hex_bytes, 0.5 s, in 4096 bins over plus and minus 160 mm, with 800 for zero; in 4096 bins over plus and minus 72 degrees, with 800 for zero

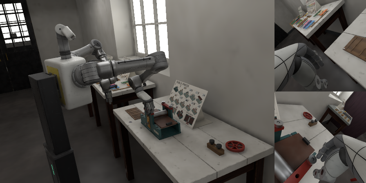R 17 606 1410, 1 100 0, 61 0 -79, 30, tips 15 28 134, 24 74 135, 6 74 135, -11 74 131. L -303 632 1753, 0 100 0, 13 0 -99, 38, tips 14 -24 134, 25 -78 136, 6 -78 136, -11 -78 131. Base. Camera 794, -3 31 95, 99 11 0

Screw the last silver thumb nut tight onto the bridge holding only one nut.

92F822801800800800B72800800800800800800800800800800800800801800801800800800A24800800800800800800800800800800800800800800800
